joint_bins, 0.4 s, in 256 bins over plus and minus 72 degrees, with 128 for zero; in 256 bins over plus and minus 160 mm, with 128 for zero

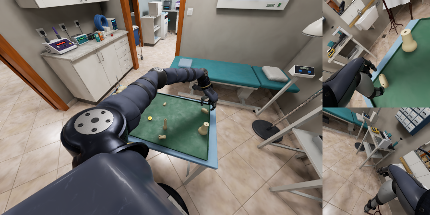R joints 40 124 -42 121 100 -45 23, 383 -492 285, 0 0 -100, 99 -17 0, 96, tips 15 -12 123, 21 106 124, 4 106 125, -13 107 122, -28 104 102. L joints 79 34 -93 46 128 -66 -80, 651 247 60, 0 0 -100, -18 98 0, 34, tips 15 -13 124, 15 -81 125, 7 -43 74, -10 -40 66, -21 -39 59. Torso joints 722. Base. Head 51 48. Camera 100 61 592, 43 52 -74, 77 -63 0

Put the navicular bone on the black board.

128 128 128 128 128 128 128 255 128 128 128 128 128 128 128 128 128 128 128 128 128 128 128 127 127 128 127 128 128 127 99 128 128 128 128 128 128 128 128 128 128 128 128 128 128 128 128 128 128 128 128 128
